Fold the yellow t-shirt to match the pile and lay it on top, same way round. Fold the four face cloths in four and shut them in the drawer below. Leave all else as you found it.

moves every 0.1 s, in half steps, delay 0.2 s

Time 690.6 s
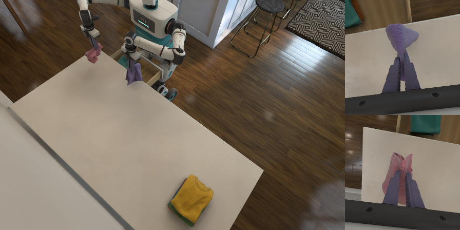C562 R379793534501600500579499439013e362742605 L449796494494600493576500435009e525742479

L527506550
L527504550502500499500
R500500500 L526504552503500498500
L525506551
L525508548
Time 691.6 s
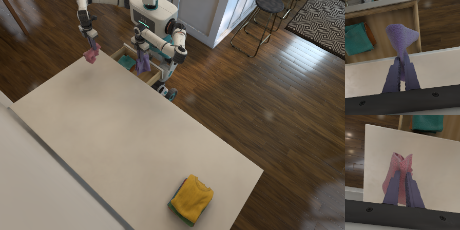C562 R377793534500600500579500439013e362742605 L462801520497600496577500436009e526741479

L506538515
L505542511501502502500
L504544507
L503548505500500500500
L502550503499500498500
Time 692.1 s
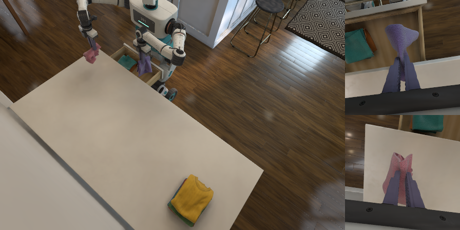C562 R377793534500600500579500439013e362742605 L464812524497600496576500435009e525746478

L503552501498500497500e489518498
L503554498
L503554498497500499500
L502550499497500499500
L502530499
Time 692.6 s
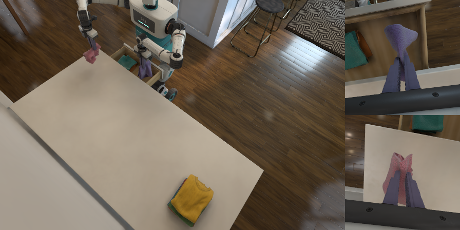C562 R377793534500600500579500439013e362742605 L465827524499600495576498436009e522753478

L502510499
hold
hold
hold
hold
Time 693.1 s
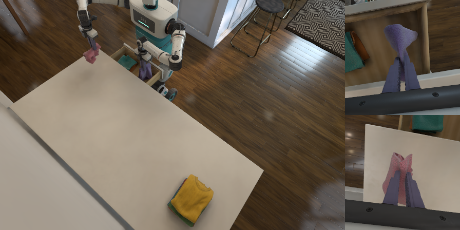C562 R377793534500600500579500439013e362742605 L465831524499600494576497436009e521755478

L505502497498500497500
L510506490
L512508489497500495500
L513510491497500495500
L510512493497500495500
L508512494497500495500
